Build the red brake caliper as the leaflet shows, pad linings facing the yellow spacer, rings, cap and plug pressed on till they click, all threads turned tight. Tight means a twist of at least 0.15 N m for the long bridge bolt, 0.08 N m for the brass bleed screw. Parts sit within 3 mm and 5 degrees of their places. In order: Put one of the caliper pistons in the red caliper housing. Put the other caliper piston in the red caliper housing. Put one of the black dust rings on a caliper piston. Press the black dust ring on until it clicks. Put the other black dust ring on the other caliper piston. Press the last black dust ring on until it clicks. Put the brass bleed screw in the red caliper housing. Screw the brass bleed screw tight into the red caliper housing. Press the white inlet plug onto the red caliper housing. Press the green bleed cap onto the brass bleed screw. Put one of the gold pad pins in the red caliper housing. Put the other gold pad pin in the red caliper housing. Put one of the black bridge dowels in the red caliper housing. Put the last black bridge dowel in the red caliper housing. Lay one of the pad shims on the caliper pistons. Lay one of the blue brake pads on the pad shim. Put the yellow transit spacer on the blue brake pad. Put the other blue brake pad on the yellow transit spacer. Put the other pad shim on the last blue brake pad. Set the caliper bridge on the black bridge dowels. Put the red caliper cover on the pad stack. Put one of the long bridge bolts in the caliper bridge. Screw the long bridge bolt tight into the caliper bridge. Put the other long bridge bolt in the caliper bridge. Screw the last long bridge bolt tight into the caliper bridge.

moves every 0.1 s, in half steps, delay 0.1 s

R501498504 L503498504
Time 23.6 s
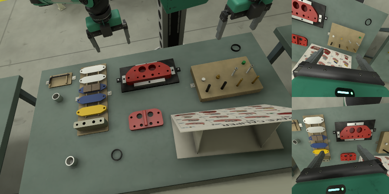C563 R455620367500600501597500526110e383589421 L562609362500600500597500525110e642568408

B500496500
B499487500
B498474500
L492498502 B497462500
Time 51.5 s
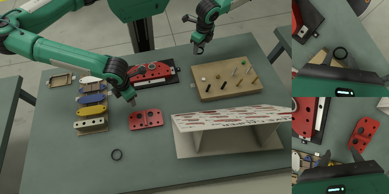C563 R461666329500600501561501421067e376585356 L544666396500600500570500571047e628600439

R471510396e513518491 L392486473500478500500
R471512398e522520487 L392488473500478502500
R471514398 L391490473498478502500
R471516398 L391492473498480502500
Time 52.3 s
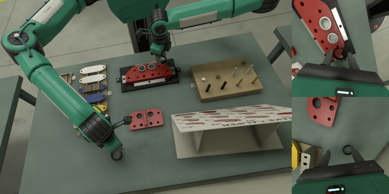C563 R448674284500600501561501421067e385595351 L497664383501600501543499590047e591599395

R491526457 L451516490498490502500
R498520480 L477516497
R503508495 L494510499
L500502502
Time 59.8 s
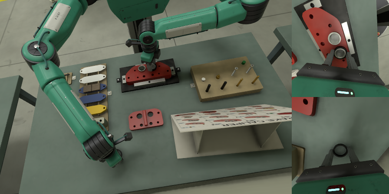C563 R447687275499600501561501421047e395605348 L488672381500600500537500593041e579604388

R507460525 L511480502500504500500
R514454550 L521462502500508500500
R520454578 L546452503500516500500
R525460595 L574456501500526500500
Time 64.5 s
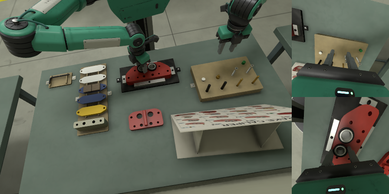C563 R475674379500600502561501421047e392585351 L570651378500600500599500514041e631598448

hold
hold
R498500502500500500510
R498500500500500500507
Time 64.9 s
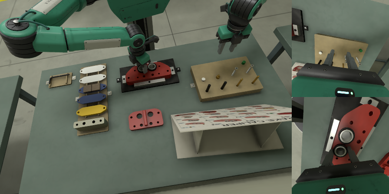C563 R475674379500600502561501421049e393585351 L570651378500600500599500514041e631598448

R498500500
hold
R498494502
R498482502
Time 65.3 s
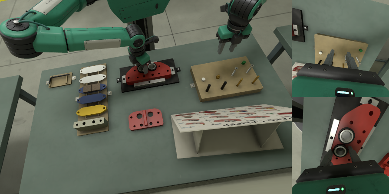C563 R475675379500600502561501421054e393585351 L570651378500600500599500514041e631598448

R498480502
hold
hold
R498498500500500500487
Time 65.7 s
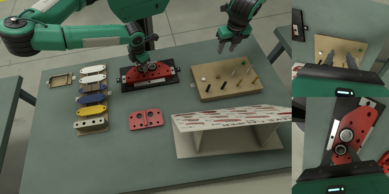C563 R475672379500600502561501421054e392584351 L570651378500600500599500514041e631598448

hold
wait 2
R498500502
R498506502
R498512502
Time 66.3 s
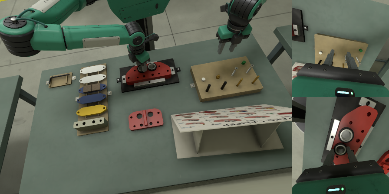C563 R475672379500600502561501421041e392584351 L570651378500600500599500514041e631598448

R498514500
R498518500
R498524500
R498526500
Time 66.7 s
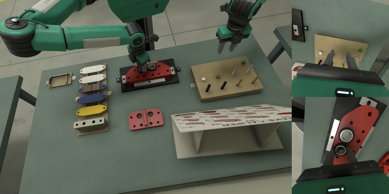C563 R475673379500600501561501421041e392585351 L570651378500600500599500514041e631598448

R498528500e509512496
hold
hold
R498514500 L498506488500500500489
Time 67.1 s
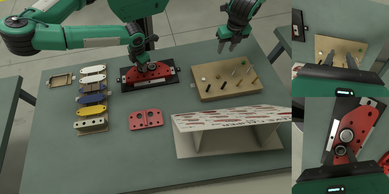C563 R475673379500600501561501421041e393584351 L570651378500600500599500514041e631598448

R496500501 L493516475
R496476501 L489530457
R490454500 L485540444
R468446494500506500500 L485544444
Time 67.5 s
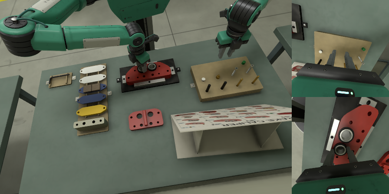C563 R474671379500600502561501421041e392583351 L569655373500600500599500514030e630600443

R444452487500512500500 L486540450
R424460479500514500500e406484539 L489530466
R411464473500516500500e392490552 L492520481
R403468473500518500500e386502562 L497510495
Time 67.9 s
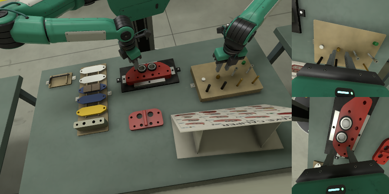C563 R464661376500600502556501417041e377578358 L566664362500600500599500514030e626603433

R403472473500518502500e391512565
R402474471498518502500e398518570
R404476470498518502500e404526572
R402478469498520502500e412530577
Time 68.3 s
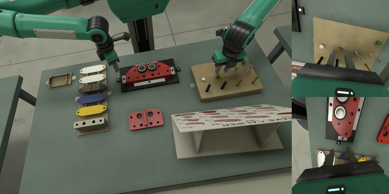C563 R441654369501600501543501409041e347582377 L566665361500600500599500514030e625604433

R402480469500520502500e418532580
R402482471500518500500e432538579
R400484471498518502500
R402488469498518502500
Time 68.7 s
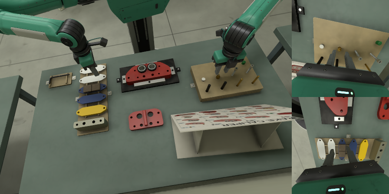C563 R423651363501600501531501405041e334588391 L566665361500600500599500514030e625604433

R404490470498518502500
R415496474498516502500
R431504479500514502500
R454510487500510502500
